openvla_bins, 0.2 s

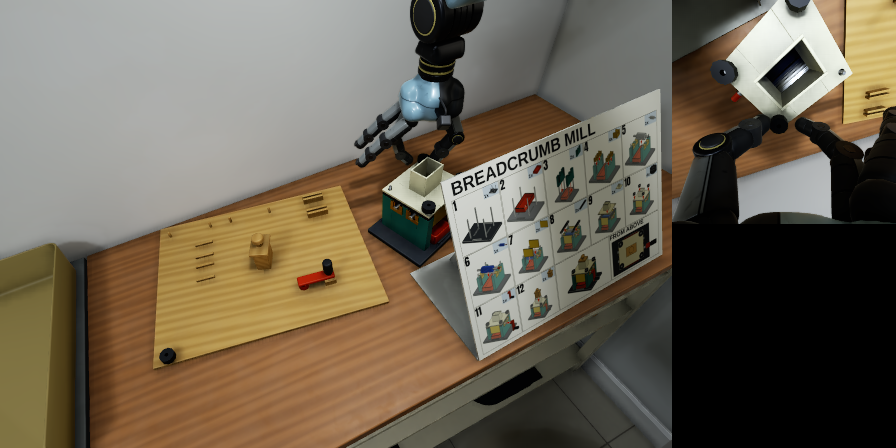R 176 -143 795, 3 66 75, -100 3 2, 32, tips 0 -30 176, 30 125 157, 0 26 178, -30 124 157. Base. Camera 653, -8 -67 -74

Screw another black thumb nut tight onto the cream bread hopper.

124 136 121 128 127 129 50 128 128 128 128 128 128 128 128 128 128 128 128 128 128 128
